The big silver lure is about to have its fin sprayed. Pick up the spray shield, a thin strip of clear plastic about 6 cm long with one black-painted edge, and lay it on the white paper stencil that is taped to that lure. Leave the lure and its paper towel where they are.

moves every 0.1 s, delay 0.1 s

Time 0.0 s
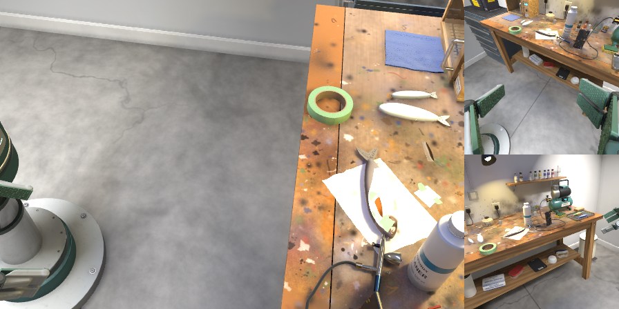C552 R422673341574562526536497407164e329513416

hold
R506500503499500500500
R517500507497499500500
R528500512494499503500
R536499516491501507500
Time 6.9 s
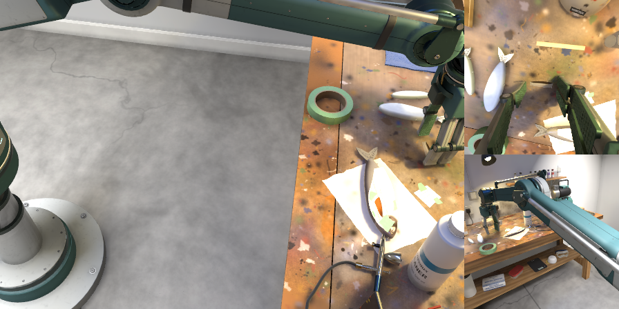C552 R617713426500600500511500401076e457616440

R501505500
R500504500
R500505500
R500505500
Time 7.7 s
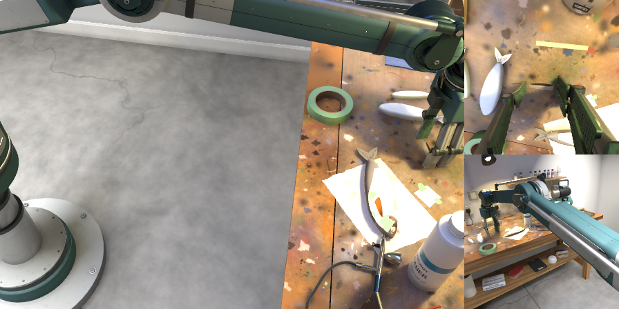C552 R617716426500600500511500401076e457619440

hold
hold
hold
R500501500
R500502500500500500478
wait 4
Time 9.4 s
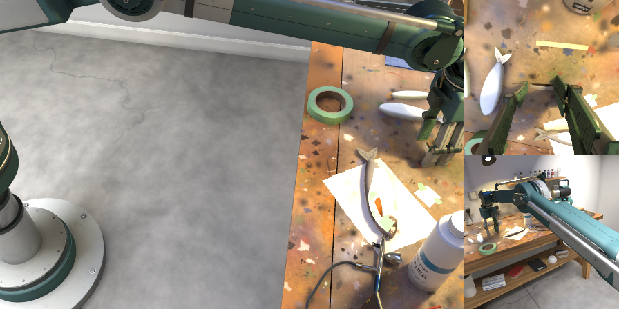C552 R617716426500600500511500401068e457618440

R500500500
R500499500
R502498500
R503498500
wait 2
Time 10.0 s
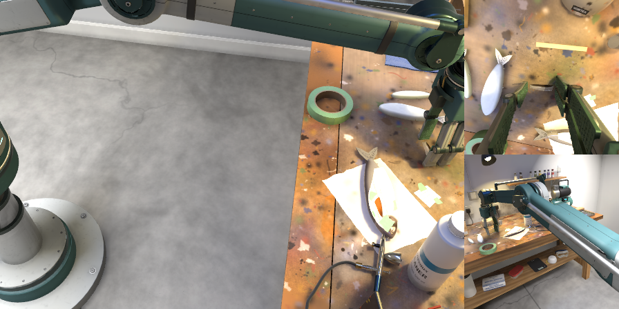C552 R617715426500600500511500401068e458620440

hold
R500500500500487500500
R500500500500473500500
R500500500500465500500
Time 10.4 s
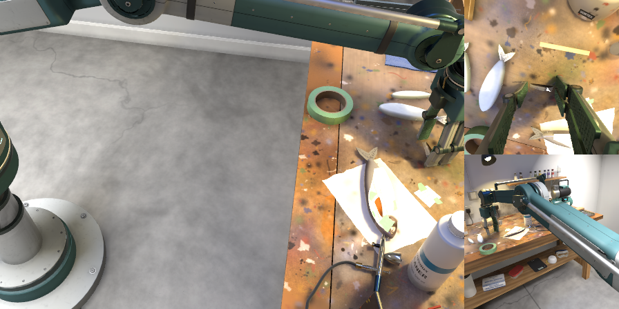C552 R617715426500600500531500405068e458620440

R500500500500461500493
R500500500500459500500
R500500500500457500477
R500500500500458500500
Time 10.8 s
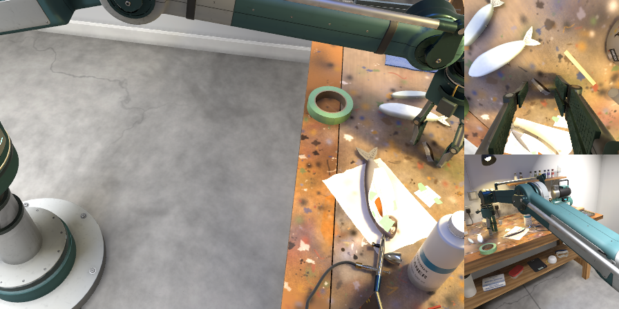C552 R617715426500600500577500436060e458620440

R500500500500460500482
R500500500500464500500
R500500500500471500496
R500501500500483500500
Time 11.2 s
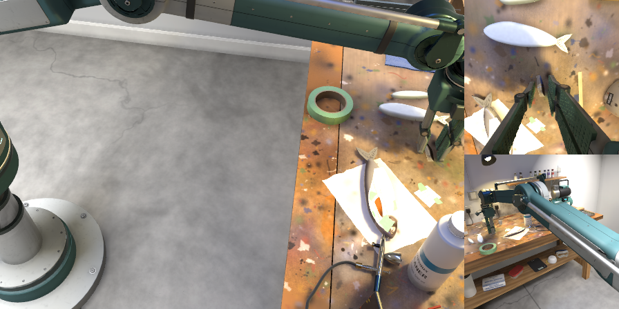C552 R617715426500600500600500490030e458619440

R500501499
R500501499
R500501500500501500485
hold
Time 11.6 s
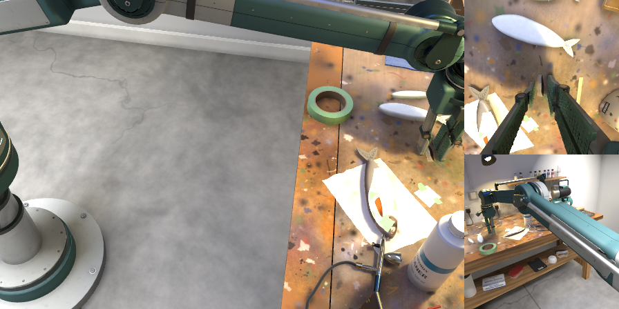C552 R617716426500600500600500499018e458620440

R500500500
hold
R500499500
R500496500
R500492500
R500485500
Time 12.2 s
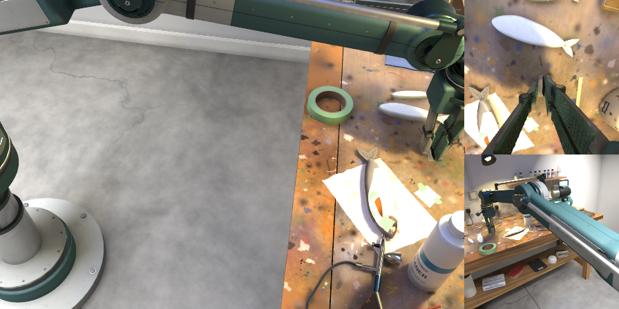C552 R618715426500600500600500499018e458619440

R500481500
R499488500
R500497500
hold
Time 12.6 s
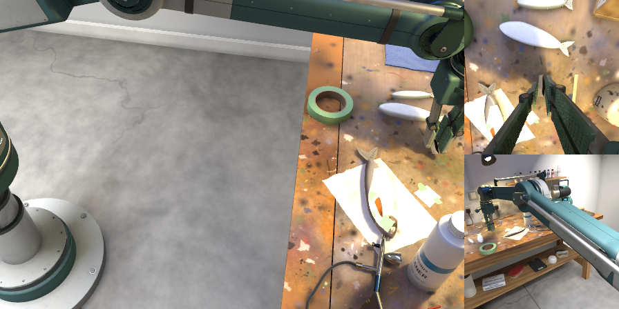C552 R617709426500600500600500499018e457617440

hold
R498497498500500496500
R495493497499500492500
R491490495499500490500
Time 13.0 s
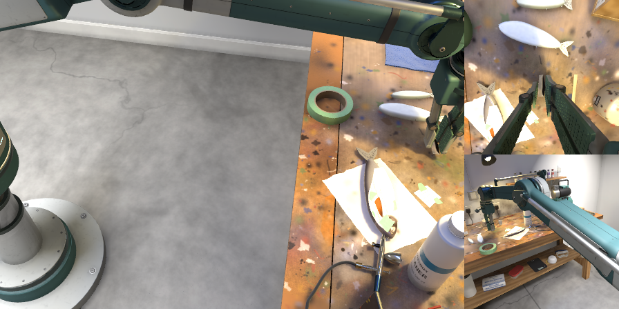C552 R617709425502600500600498499018e456612440

R491492494499500489500
R490491492499501488500
R488491492498501486500
R485491490498500485500
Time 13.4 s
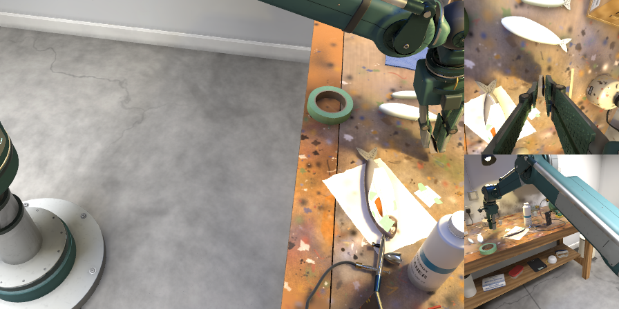C552 R613705423520598498598480499018e445586440

R481491488498500484500
R479494485497501484500
R473494480497501487500
R468495474498501491500
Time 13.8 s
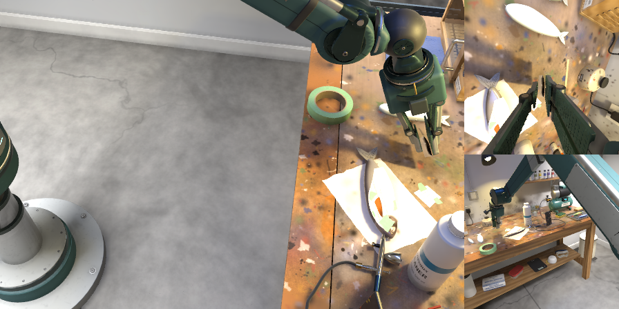C552 R604701416547588494588453499018e427560438

R466498469499501499500
R468501470499500507500
R477505476500500514500
R486505484502500518500
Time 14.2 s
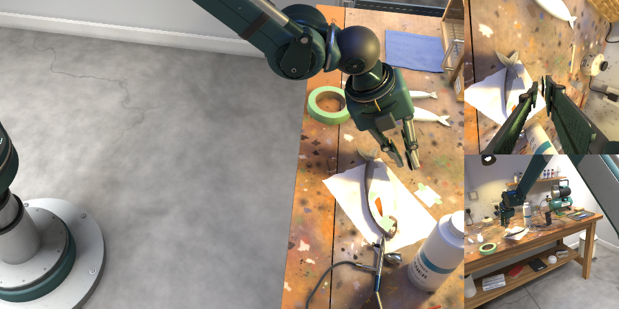C552 R589701403548588492588452500018e421554433

R493506488503500520500
R495506490503500520500
R497507493503500520500
R497508493503500519500
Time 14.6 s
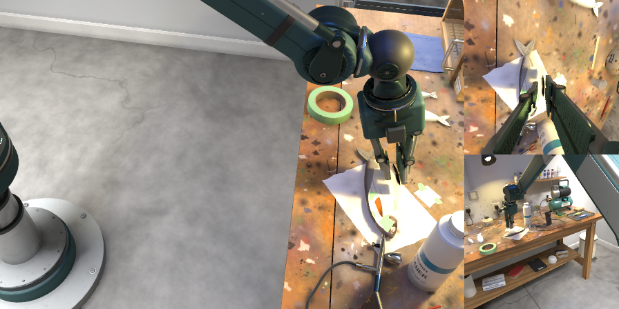C552 R586703398522598497598478499018e429565429

R498510494502500515500
R498512497502500511500
R499514499501501507500
R500513499
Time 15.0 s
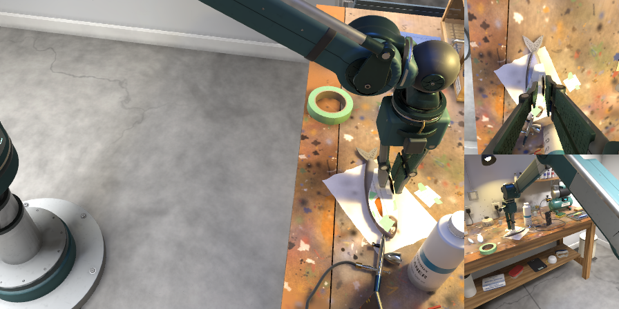C552 R585708396501600500600499498018e437577427

R499507500
R499502499
hold
hold
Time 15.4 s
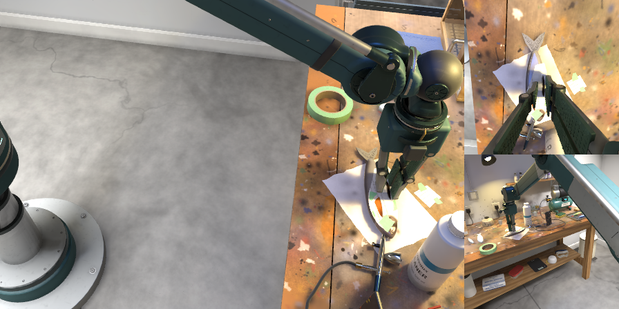C552 R584711395500600500600500497018e438578427

R501500501500500500509
hold
R500500500
hold
hold
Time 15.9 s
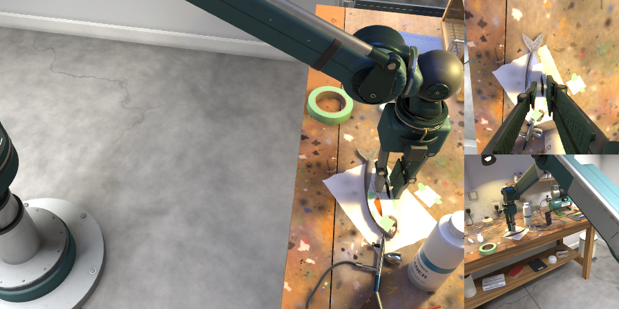C552 R585710396500600500600500497027e438578427

hold
R500498500
R500491500
R500488500501500500473
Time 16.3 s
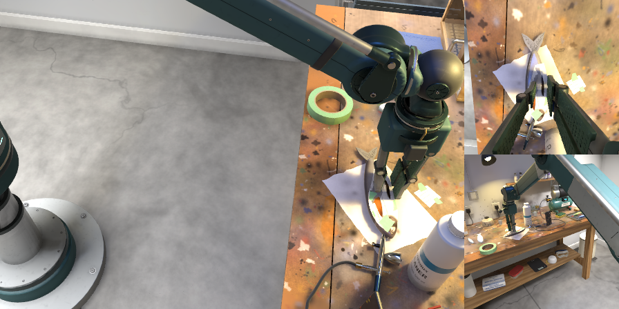C552 R585710396500600500600500497027e438578427

hold
hold
hold
hold
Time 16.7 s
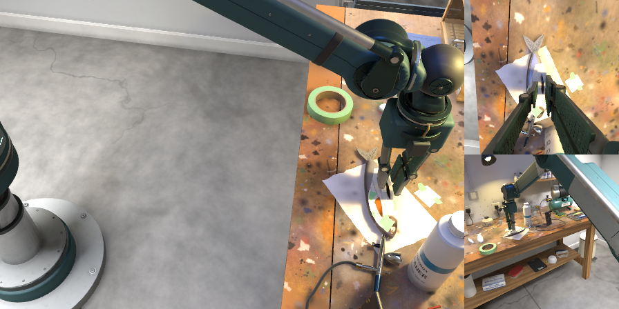C552 R585707396500600501600500497008e437577427

hold
R500502500
R500507500
R500511500
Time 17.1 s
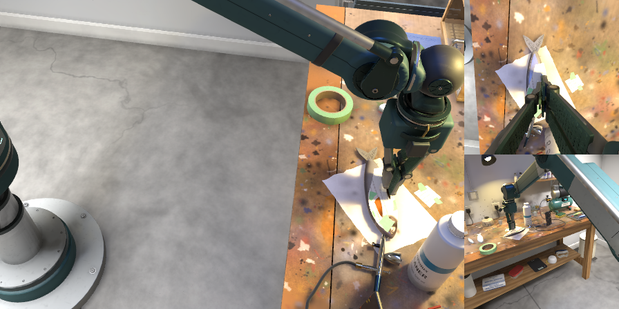C552 R585708396500600501600500497000e437577426

R500510500
R500507500
hold
hold
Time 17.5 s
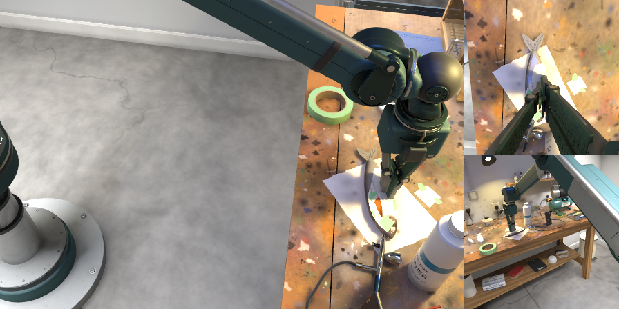C552 R585711396500600500600500497000e438579426

hold
R500495500
R499486500500500500530
R495476501499500496500
R492470502498500492540
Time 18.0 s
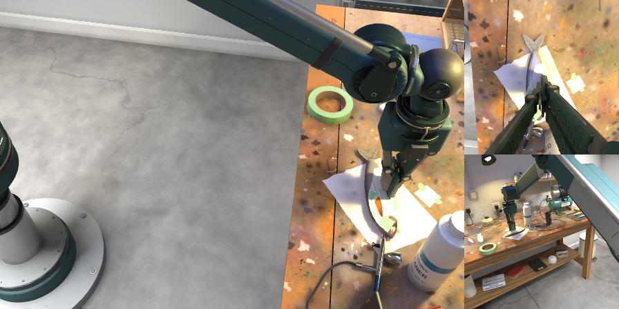C552 R584707396501600500600499497000e435574427

R488469503497500488540
R486474503497500486540
R483476504497500485540
R482479504496500484540
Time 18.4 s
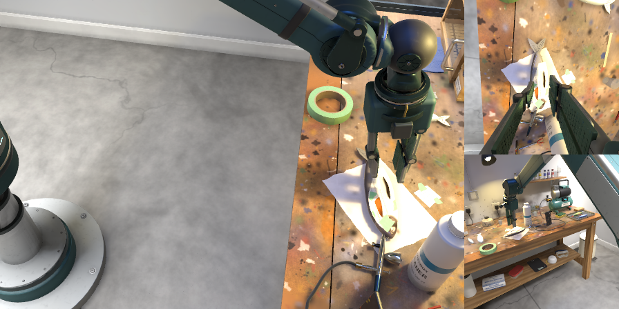C552 R579694397520598496598480498051e419553430

R479480505496500484540
R476480505497500485540
R473481506497500488540
R472482506498500491540
